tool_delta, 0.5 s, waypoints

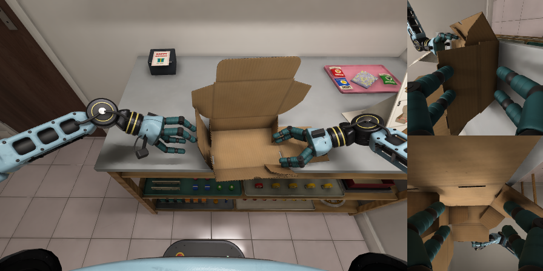R 250 496 295, -87 50 1, -2 -1 -100, 74, tips 19 -46 131, 19 44 132, -19 46 131, -19 -44 131. L -50 431 289, 87 50 -1, -50 87 0, 54, tips 18 35 131, 19 -35 131, -19 -35 130, -19 36 131. Base. Head 1 55. Camera 1342, 0 82 58, 100 0 0

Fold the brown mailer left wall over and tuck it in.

R489480453500501499537t500477499i500534494m500520501r500462492 L494563474493491496496t500498500i500501500m500502500r500499500
